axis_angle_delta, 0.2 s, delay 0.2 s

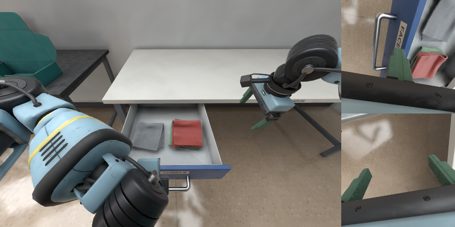R 525 -281 886, 21 1 -98, 98 2 21, 105. L 341 50 797, 43 0 -90, 90 1 43, 0. Base. Head 0 46. Camera 232 0 1183, 70 0 -72, 0 -100 0

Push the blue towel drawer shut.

right position: -2.0 -7.4 1.8; rotation: 0.04 -0.99 -0.12 2.0; gripper: 10.9
left position: -0.1 -1.7 -3.6; rotation: 0.02 -1.00 0.01 6.5
base: 0.0 0.0 0.0
head: 0.0 0.1
